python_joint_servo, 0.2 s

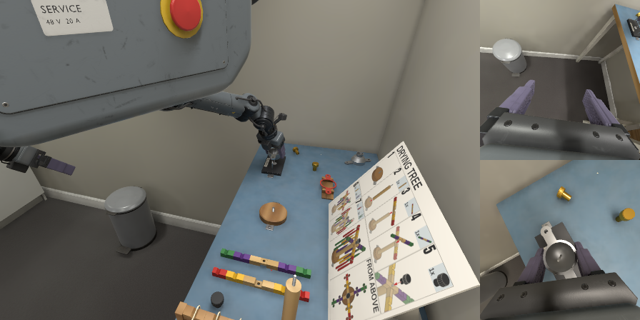R joints 47 -13 111 97 26 -40 113, 227 -604 64, 8 -46 -89, -98 -19 1, 57. L joints 36 33 -48 84 -61 -11 -138, 508 84 180, 13 -62 -77, -94 -33 11, 94. Torso joints 682. Camera -340 95 587, 64 -56 -53, -67 -74 -3
right.servo_j([0.816, -0.233, 1.942, 1.702, 0.447, -0.691, 1.977])
right.gripper.move(0.057)
left.servo_j([0.627, 0.584, -0.845, 1.467, -1.072, -0.195, -2.412])
left.gripper.move(0.094)
torso.move(0.682)

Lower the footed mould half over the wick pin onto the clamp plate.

right.servo_j([0.811, -0.229, 1.951, 1.683, 0.428, -0.681, 1.991])
right.gripper.move(0.047)
